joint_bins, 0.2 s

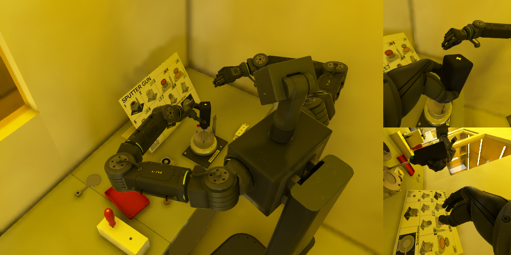R joints 55 76 -65 105 146 -32 -102, 526 -245 275, 56 35 -75, 9 88 47, 16, tips 13 25 105, 19 54 105, 6 54 105, -8 34 55, -17 32 50. L joints 77 35 -89 104 114 -34 21, 428 -66 267, -56 -54 -63, -70 72 1, 36, tips 15 -15 105, 20 -64 105, 5 -63 104, -9 -36 47, -18 -35 43. Torso joints 846. Base. Camera -237 588 1249, 50 -44 -75, -66 -75 0

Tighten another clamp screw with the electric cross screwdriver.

128 128 128 128 127 128 129 51 128 128 128 128 128 128 128 128 128 128 128 128 128 128 128 128 128 128 128 128 128 127 68 127 128 128 128 128 128 128 127 128 128 128 128 128 128 128 128 128 128 128
